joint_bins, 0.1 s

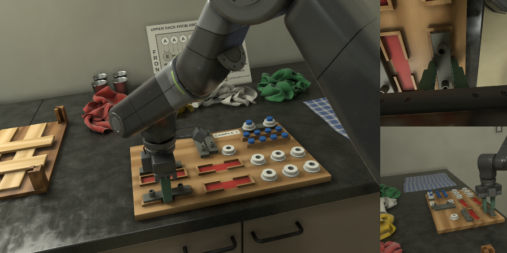R joints -52 54 70 1 56 -51, 474 427 894, 0 1 -100, -97 -23 0, 25. Torso joints 486. Base. Camera -99 319 1375, 88 6 -48, 3 -100 -8

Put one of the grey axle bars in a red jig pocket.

128 128 128 127 127 129 90 128 128 128 128
